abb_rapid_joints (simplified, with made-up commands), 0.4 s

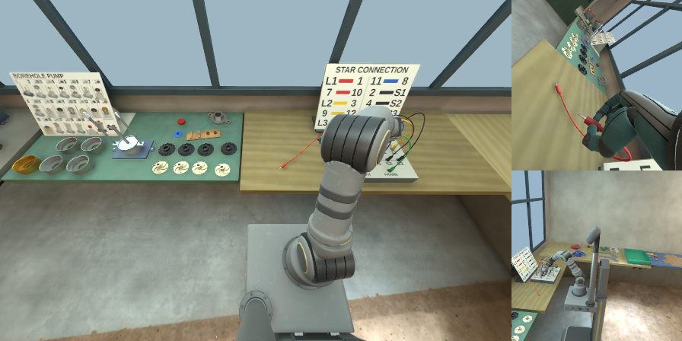R joints -7 29 -51 105 -107 -79 43, 464 -119 142, 24 5 -97, 46 87 16, 3, tips 16 26 90, 16 45 92, 6 38 53. Torso joints 525. Base. Head 0 57. Camera 9 158 664, 54 0 -84, 0 -100 0
MoveAbsJ [-7.5,28.7,-51.4,105.4,-107.5,-78.9,42.7], v10, fine, tool0;
g_MoveTo 2.8;
Set_thumb [16.0,26.0,90.2];
Set_index [15.7,44.8,91.7];
Set_middle [5.7,38.0,52.6];
Set_torso [524.9];
Set_base [0.0,0.0,0.0];
Set_head [-0.1,57.3];

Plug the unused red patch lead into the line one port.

MoveAbsJ [-2.7,30.7,-50.5,110.1,-99.1,-71.1,23.1], v150, fine, tool0;
g_MoveTo 0.0;
Set_thumb [15.0,29.2,88.1];
Set_index [16.8,38.1,87.5];
Set_base [-0.2,0.1,0.0];
Set_head [-0.2,57.2];
